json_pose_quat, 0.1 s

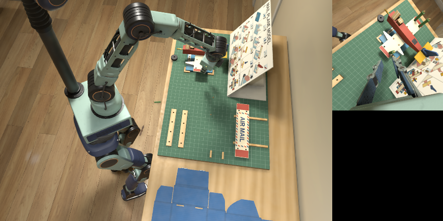R 523 -18 1012, 13 36 -92, 84 46 29, 32. Base. Camera -35 -756 2176, 21 45 -87, 90 -44 -1
{"arm": {"position": [0.523, -0.018, 1.012], "rotation": [0.034, -0.485, -0.852, -0.192], "gripper": 0.032}, "base": [0.000, 0.000, 0.000]}

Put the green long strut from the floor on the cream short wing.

{"arm": {"position": [0.511, -0.022, 1.021], "rotation": [-0.071, -0.414, -0.899, -0.126]}}
